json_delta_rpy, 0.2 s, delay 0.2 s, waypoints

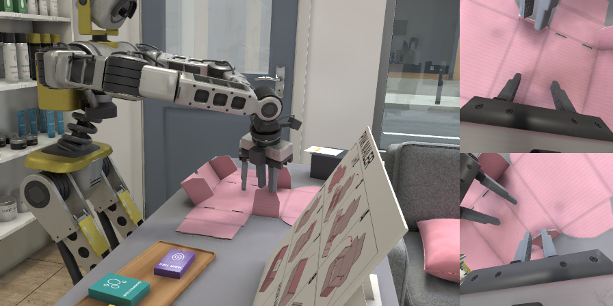R 573 -199 67, 2 30 -96, 89 -45 -12, 20. L 535 -103 26, 6 -52 -85, -99 -11 0, 61. Base. Camera 706 -1182 392, -22 94 -25, 97 23 3

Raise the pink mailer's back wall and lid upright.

{"right": {"position": {"x": 1.1, "y": -5.9, "z": 20.2}, "rotation": {"roll": -4.3, "pitch": 5.8, "yaw": -19.2}}, "left": {"position": {"x": -10.5, "y": 1.7, "z": 5.5}, "rotation": {"roll": -1.2, "pitch": -0.7, "yaw": 24.8}, "grip": 0.47}, "base": {"forward": -0.2, "left": 0.2, "turn_left": 0.1}}
